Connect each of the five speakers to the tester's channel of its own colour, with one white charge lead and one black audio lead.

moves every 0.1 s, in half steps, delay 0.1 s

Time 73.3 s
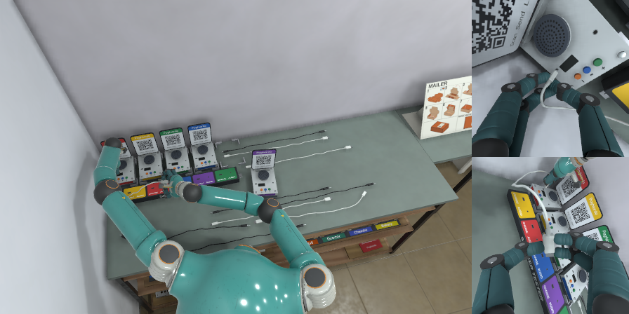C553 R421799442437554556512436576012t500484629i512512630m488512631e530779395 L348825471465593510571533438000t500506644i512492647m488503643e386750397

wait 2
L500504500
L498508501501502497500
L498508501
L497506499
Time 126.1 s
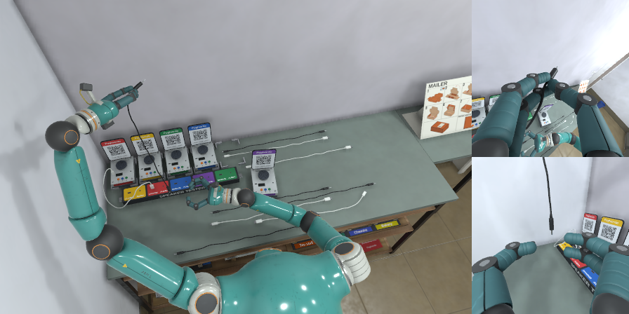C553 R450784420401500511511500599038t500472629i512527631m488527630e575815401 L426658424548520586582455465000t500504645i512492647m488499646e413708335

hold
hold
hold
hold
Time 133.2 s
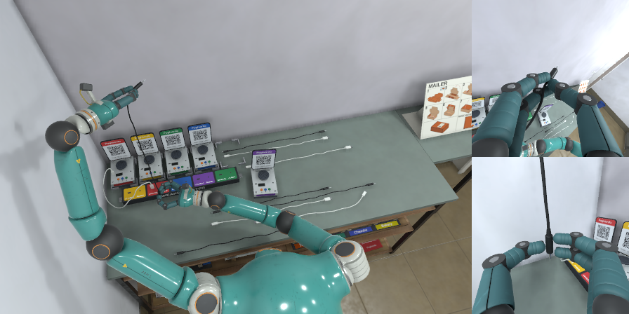C553 R421784418401495511511505599010t500485630i512511631m488512631e549806397 L426658424548520586582455465000t500504645i512492647m488499646e413708335

Rt500499499i500499499m500497499
Rt500501498i500498498m500499498
Rt500504497i500497497m500498498
Rt500506497i500496497m500497498
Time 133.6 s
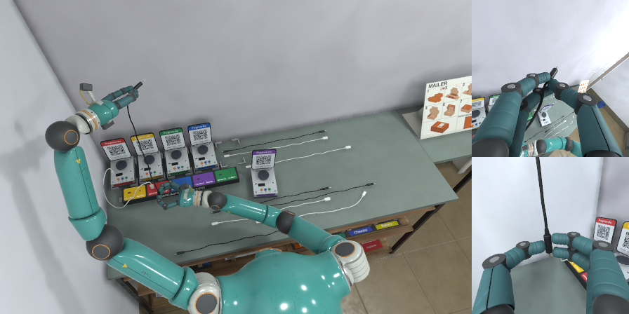C553 R421784418401495511511505599008t500484630i512509631m488510631e549806397 L426658424548520586582455465000t500504645i512492647m488499646e413708335

R500496500
R500480500i500495498m500496498
R500466500
R500474500
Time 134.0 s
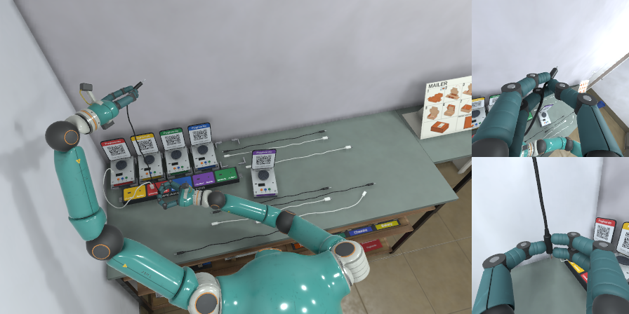C553 R421782418401495511511505599006t500486629i512509630m488510630e549806397 L426658424548520586582455465000t500504645i512492647m488499646e413708335

Ri500496498
hold
hold
hold
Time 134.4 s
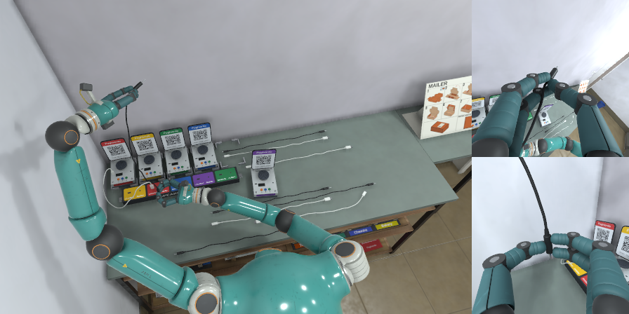C553 R421779418401495511511505599006t500486629i512508631m488510630e548805397 L426658424548520586582455465000t500504645i512492647m488499646e413708335

B500502498
B500505494
B501511487
B501517480
B501522474
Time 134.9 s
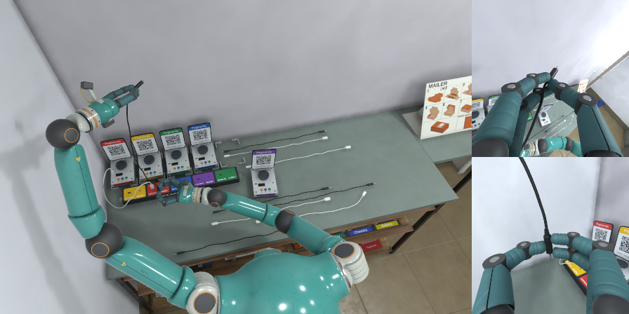C553 R421778420401495513513505599006t500486629i512508631m488510630e548805396 L427658425549520585581455464000t500504645i512492647m488499646e411708337

B502526469
B502530465
B502533462
B503534460
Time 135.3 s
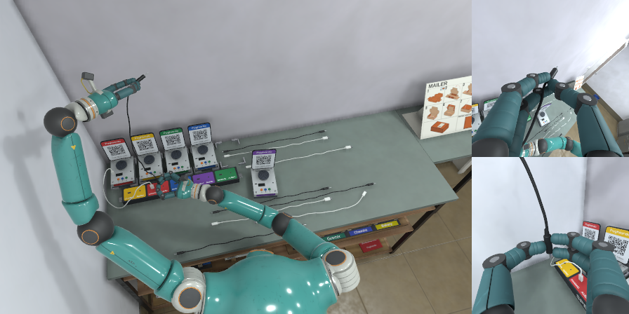C553 R420778428403495522522505597006t500486629i512508631m488510630e544805393 L426658433557520580578455456000t500504645i512492647m488499646e403708347

B503535458
B503535458
B502534460
B502532463
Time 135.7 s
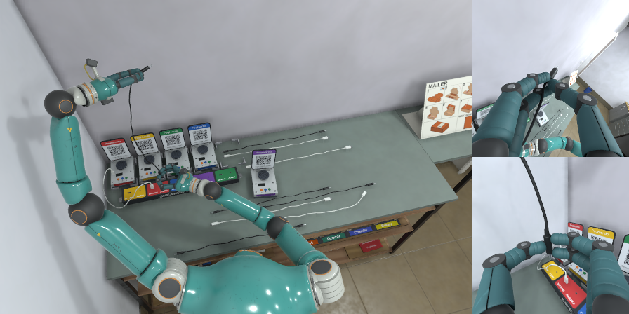C553 R420779440406495535534505594006t500486629i512508631m488510630e539805389 L427658444566520572572455447000t500504645i512492647m488499646e393708361

B502529466
B502525470
B501520475
B501515481
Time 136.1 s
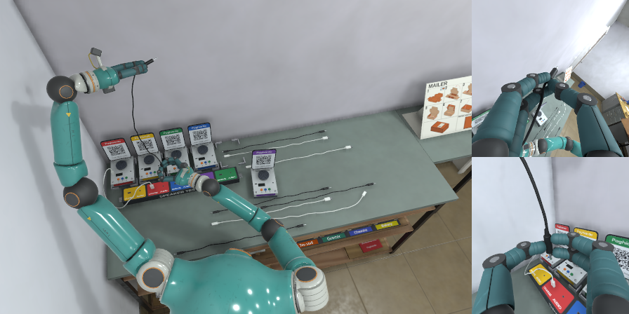C553 R421779449410496544544505590006t500486629i512508631m488510630e534805386 L428658453574520564565455439000t500504645i512492647m488499646e386708374

B501510488
B500505495
hold
hold
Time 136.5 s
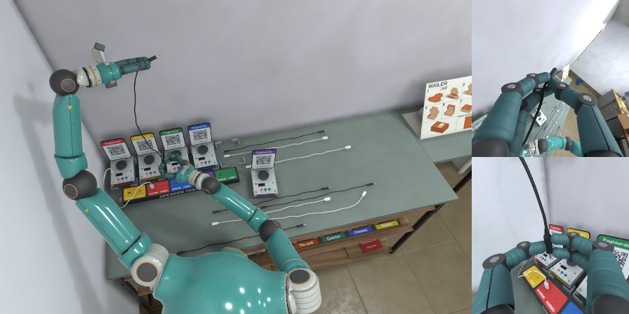C553 R422779453412496548548505588006t500486629i512508631m488510630e532805386 L429658457576520561563455437000t500504645i512492647m488499646e384708379

hold
R500500500
hold
hold
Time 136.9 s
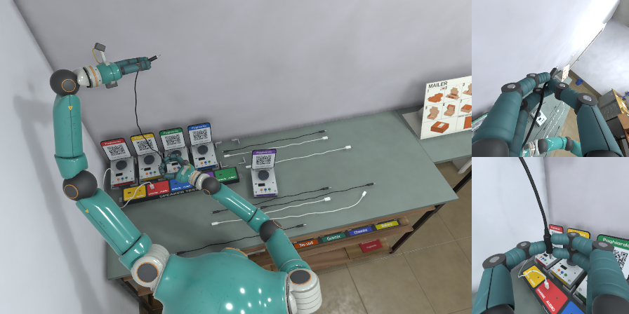C553 R422779453412495548548505588006t500486629i512508631m488510630e532805385 L429658456576520561563455437000t500504645i512492647m488499646e384708379

hold
hold
hold
R502502499501500497500 L496520501497498510500
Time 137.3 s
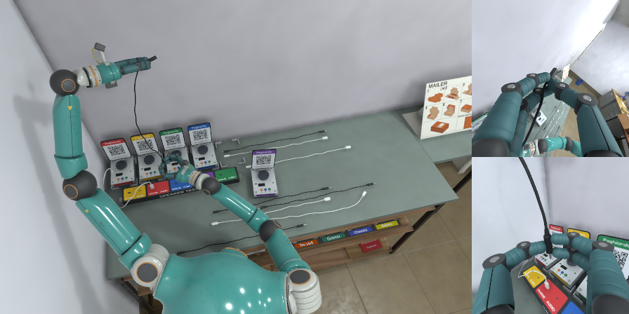C553 R422778453412495548548505588006t500486629i512508631m488510630e532805385 L429658456576520561563455437000t500504645i512492647m488499646e383708379

R504504499504502492500 L490540502494496519500
R503504497505504490500 L480556503493494528500
R503502497506502487500 L472568506492492535500
R503502497507502485500 L469572507491494538500
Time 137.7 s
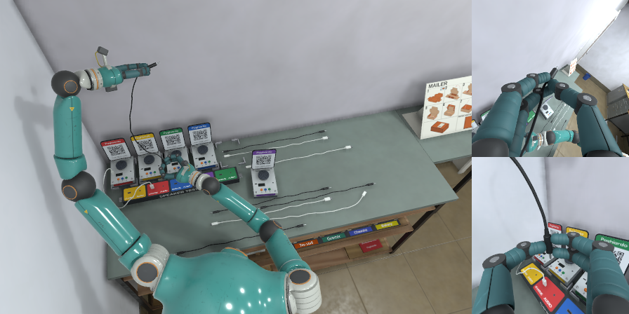C553 R423779452413498549549501587006t500486629i512508631m488510630e532805385 L427666457571532563570461440000t500504645i512492647m488499646e382709378

R504502499507504485500 L467570510489494538500
R502502499505504485500 L466570513488494536500
R502500499505502485500 L466568511488496536500t500490495m500508496
R502500499507502485500 L464568511488498536500t500491496m500507497
